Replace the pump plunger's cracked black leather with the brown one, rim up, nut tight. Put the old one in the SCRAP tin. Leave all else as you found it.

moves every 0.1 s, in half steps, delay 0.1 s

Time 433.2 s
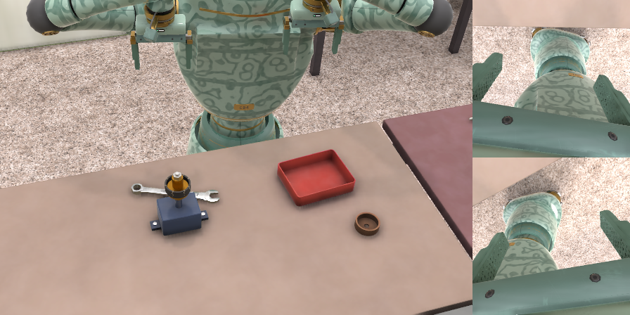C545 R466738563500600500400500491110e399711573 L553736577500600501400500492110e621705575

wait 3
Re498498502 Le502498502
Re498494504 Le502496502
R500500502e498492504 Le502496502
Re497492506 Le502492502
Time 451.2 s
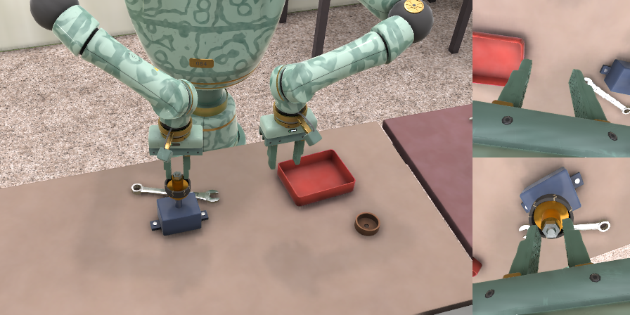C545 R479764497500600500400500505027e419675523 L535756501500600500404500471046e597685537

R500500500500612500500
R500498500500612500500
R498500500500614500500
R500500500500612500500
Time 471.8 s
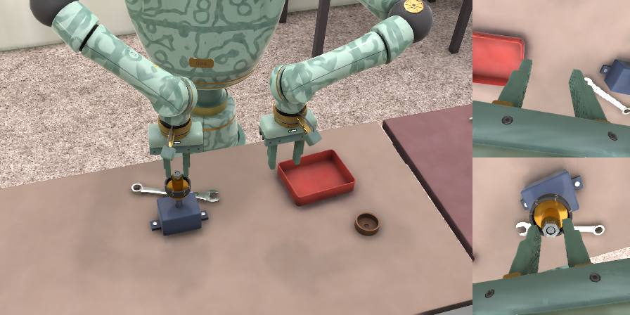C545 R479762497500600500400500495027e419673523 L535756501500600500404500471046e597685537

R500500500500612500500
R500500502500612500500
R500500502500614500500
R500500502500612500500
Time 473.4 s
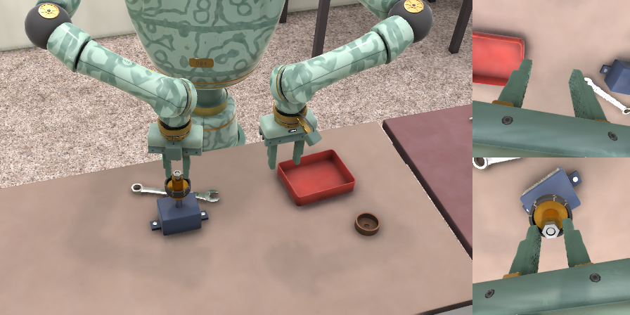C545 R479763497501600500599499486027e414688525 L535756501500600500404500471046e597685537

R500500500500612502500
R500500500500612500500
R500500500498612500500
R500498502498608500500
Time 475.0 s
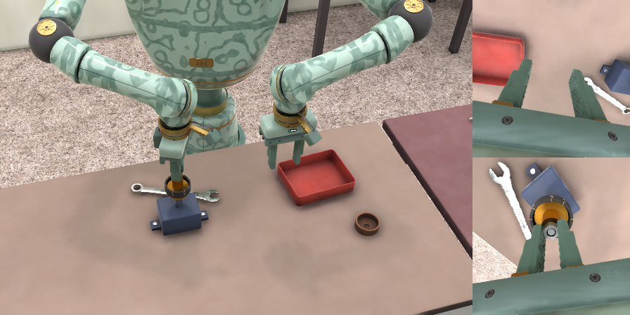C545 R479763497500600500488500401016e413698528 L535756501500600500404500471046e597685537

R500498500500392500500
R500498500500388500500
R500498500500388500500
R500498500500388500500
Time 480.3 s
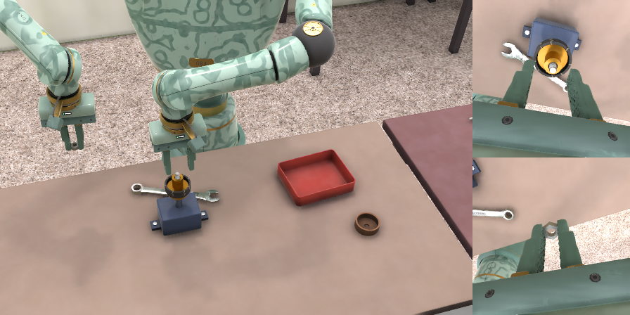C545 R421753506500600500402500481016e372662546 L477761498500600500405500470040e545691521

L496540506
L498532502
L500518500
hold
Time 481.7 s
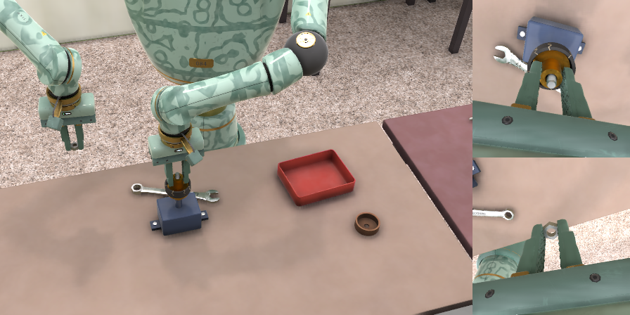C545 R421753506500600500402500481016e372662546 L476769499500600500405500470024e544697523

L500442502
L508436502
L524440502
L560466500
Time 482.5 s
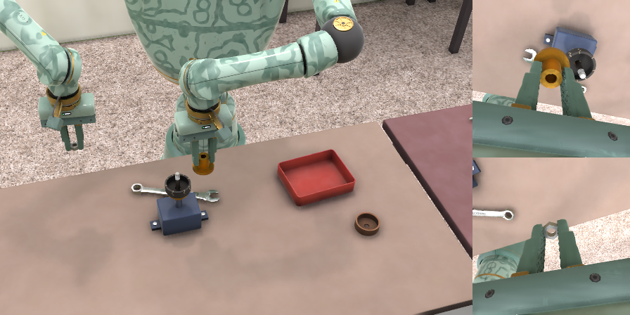C545 R421753506500600500402500481016e372662546 L494754499499600500405499470024e563688522

L600528500
L600530500
L600530500
L600530502
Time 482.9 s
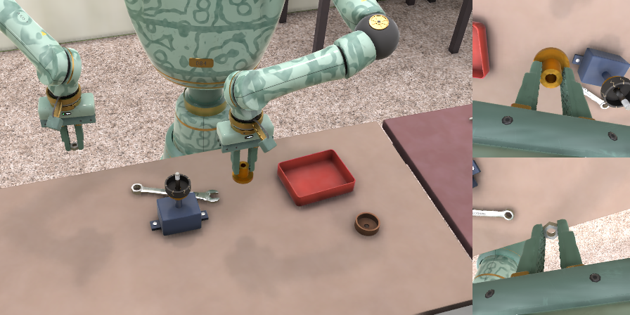C545 R421753506500600500402500481016e372662546 L515760498500600500405500470024e581689528

L598530502
L598530500
L598528500e558506546
L600530500e552508546
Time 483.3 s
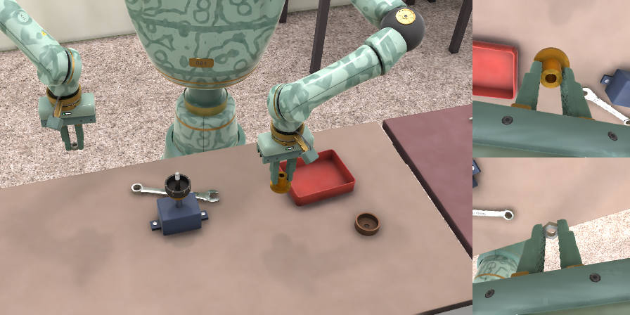C545 R421753506500600500402500481016e372662546 L534766498500600500405500470024e595690537

L600530500
L598530500
L598528500
L598530500
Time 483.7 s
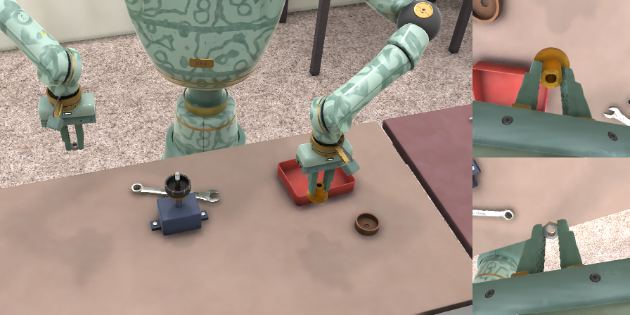C545 R421753506500600500402500481016e372662546 L555773498500600500405500470024e605691547

L596534500
L590546500
L578552500
L556548500
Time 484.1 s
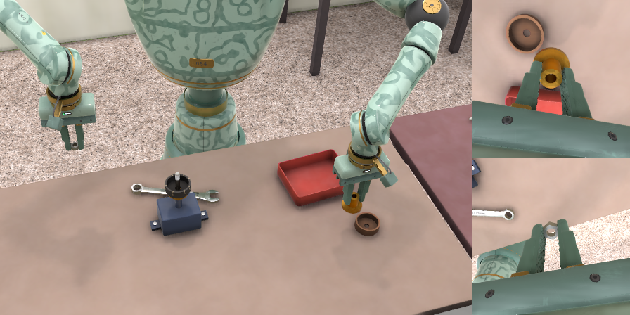C545 R421753506500600500402500481016e372662546 L578783498500600500405500470024e610692553

L534536500
L514518500
hold
hold
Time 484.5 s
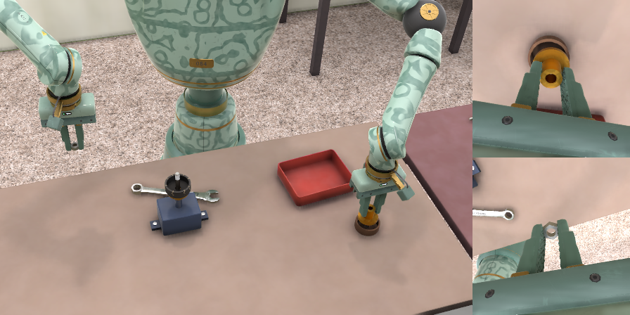C545 R421753506500600500402500481016e372662546 L587791498500600500405500470024e610695554

hold
hold
L502504502
L506508502
L504512502
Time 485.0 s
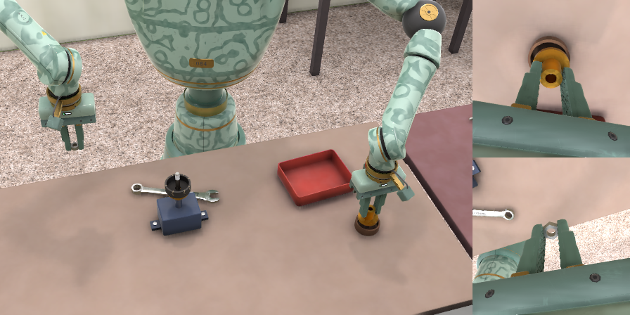C545 R421753506500600500402500481016e372662546 L587792498500600500405500470024e610696554

L502512502
L500514500
L500514500
L500516502
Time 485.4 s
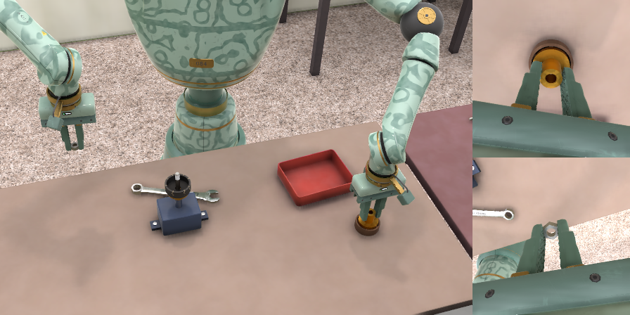C545 R421753506500600500402500481016e372662546 L588795498500600500405500470024e609697554

L500516502
L500510500
hold
hold
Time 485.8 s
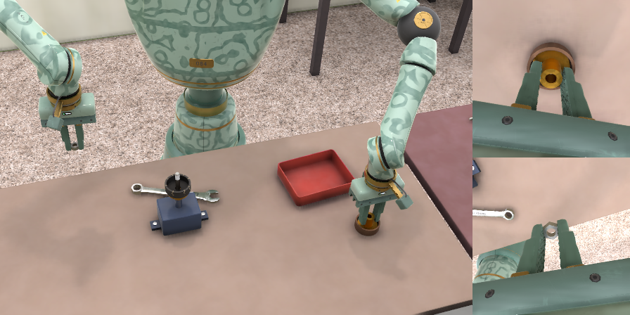C545 R421753506500600500402500481016e372662546 L588798498500600500405500470024e608699553

hold
L500498502
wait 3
L500498502500500500518
hold
hold
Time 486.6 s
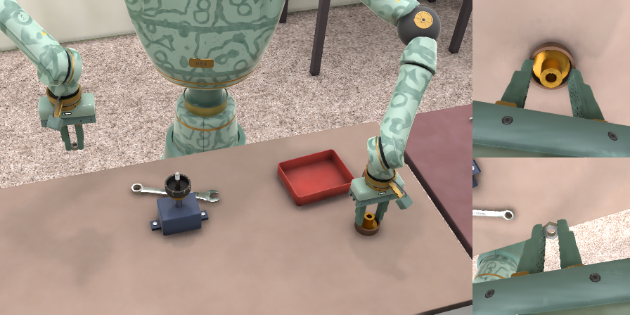C545 R421753506500600500402500481016e372662546 L588798498500600500405500470042e608699553

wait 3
L498488500
L498466502
L480450502500500500531
L446448502
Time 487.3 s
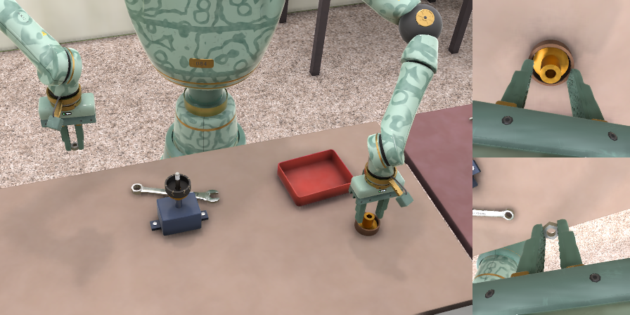C545 R421753506500600500402500481016e372662546 L587795498500600500405500470042e609697554

L416452500
L404458500
L400460502
L404462502
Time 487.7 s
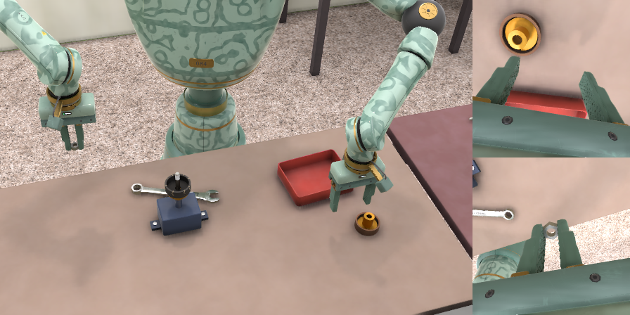C545 R421753506500600500402500481016e372662546 L572785498500600500405500470073e608694551

L402462502
L402462502
L402460500
L402460502
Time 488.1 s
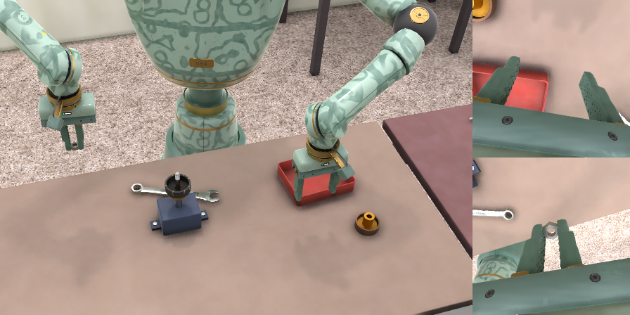C545 R421753506500600500402500481016e372662546 L551776499500600500405500470073e602693543

L402462502
L402462502
L402462502
L402462500
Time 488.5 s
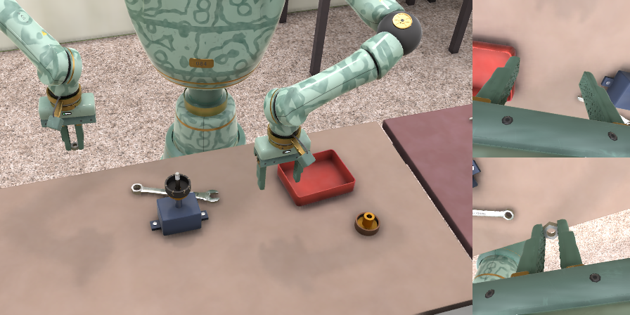C545 R421753506500600500402500481016e372662546 L530768499500600500405500470073e591692534

L400464502
L400468502
L398474502e418500472
L398480500e412502476
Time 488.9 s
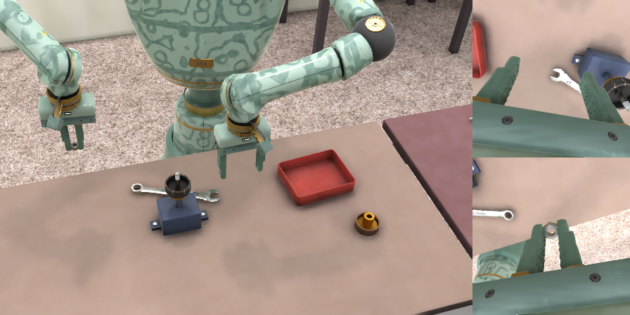C545 R421753506500600500402500481016e372662546 L508761499500600500405500470073e575689525

L398488500e408504482
L396494500e404506488
L408516502
L432548502
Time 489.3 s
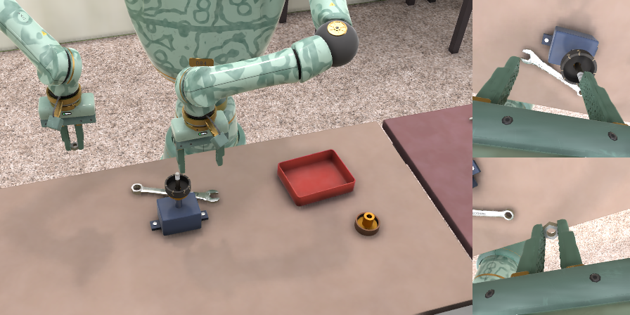C545 R421753506500600500402500481016e372662546 L486758499500600500405500470073e555690521

L460564500
L486560500
L500550500
L504540500
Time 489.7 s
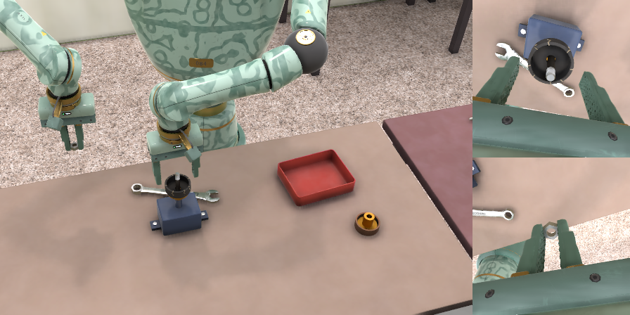C545 R421753506500600500402500481016e372662546 L476769499500600501405500470073e543697523

L502526500
L500512500
hold
hold
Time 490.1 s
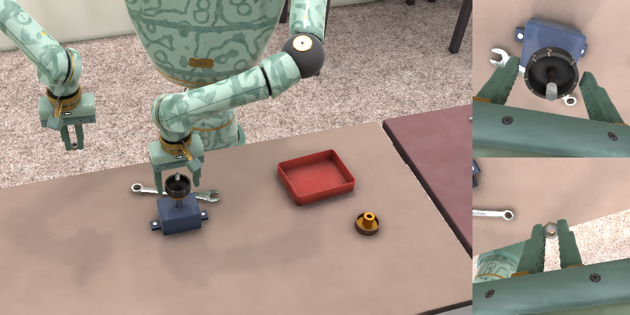C545 R421753506500600500402500481016e372662546 L476775499500600500405500470073e542700524

L502498502500500500478
hold
L500500500
hold
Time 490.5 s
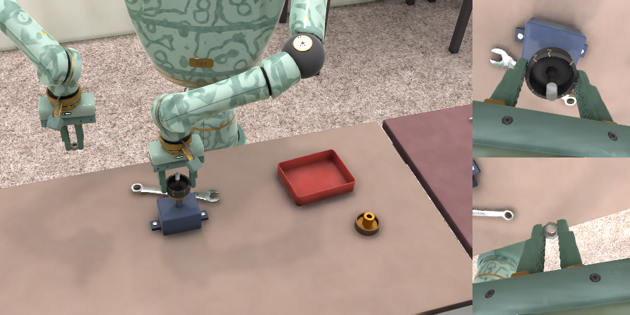C545 R421753506500600500402500481016e372662546 L476775499500600500405500470054e542700524

hold
hold
L500480502
L500460502
L500448500
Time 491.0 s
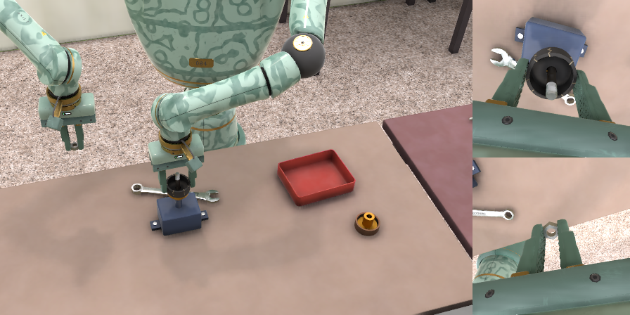C545 R421753506500600500402500481016e372662546 L476773499500600500405500470054e543699524

L502444502
L506440504e516472490
L516442508
L548466522
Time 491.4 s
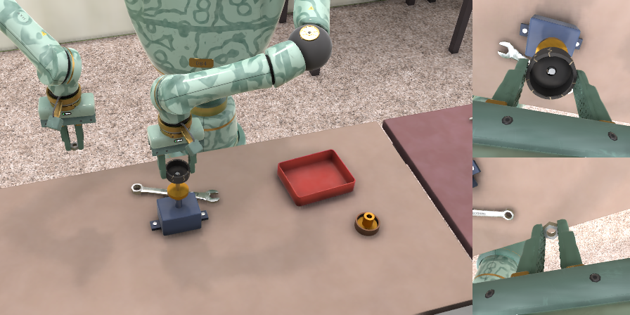C545 R421753506500600500402500481016e372662546 L476762499500600500405500470054e545693522

L578494534
L594516540
L596526540
L594532540e592520528
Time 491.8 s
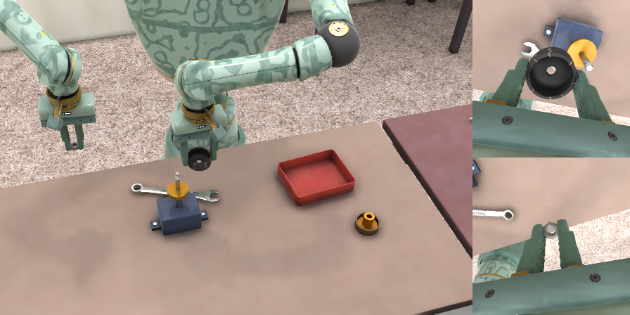C545 R421753506500600500402500481016e372662546 L491759505499600500405499470054e561691522

L592536540
L592538540
L592540538
L590540538
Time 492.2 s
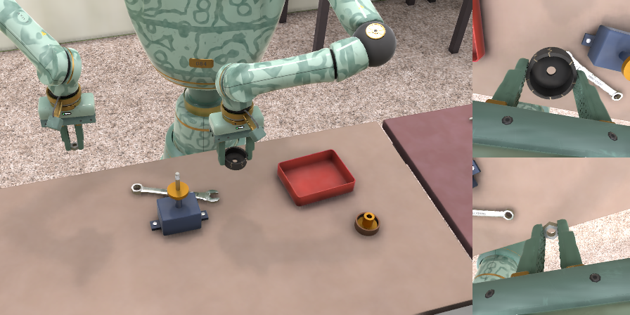C545 R421753506500600500402500481016e372662546 L508765512499600500405499470054e581694529

L588538538
L590538540500500498500
L592538538
L590538538
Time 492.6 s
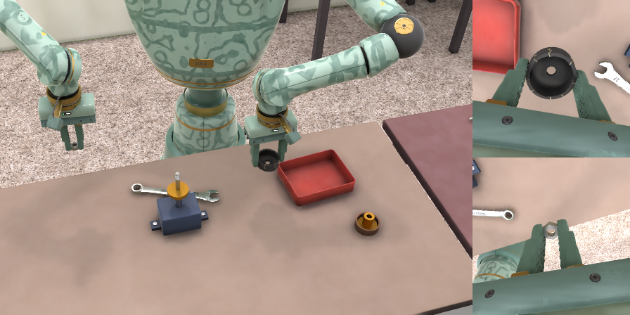C545 R421753506500600500402500481016e372662546 L530774522500600500405500470054e597696540

L590538538
L588538538
L584536536
L566528528
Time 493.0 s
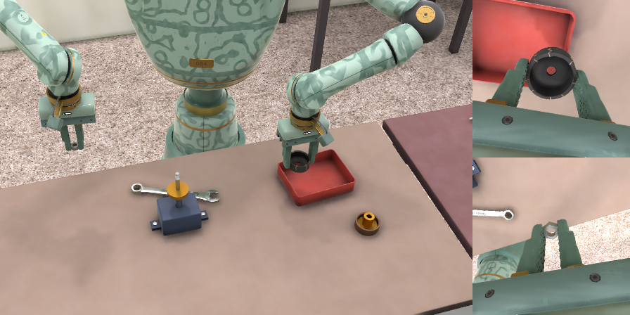C545 R421753506500600500402500481016e372662546 L549783530500600500405500470054e610695554

L546520520
L524510510
L508502504
hold
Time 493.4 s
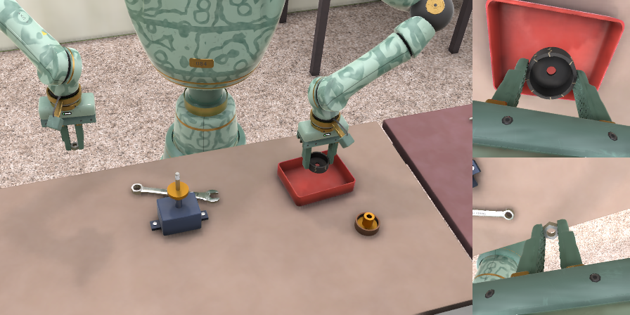C545 R421753506500600500402500481016e372662546 L560787534500600500405500470054e615694562

hold
hold
hold
L500498498
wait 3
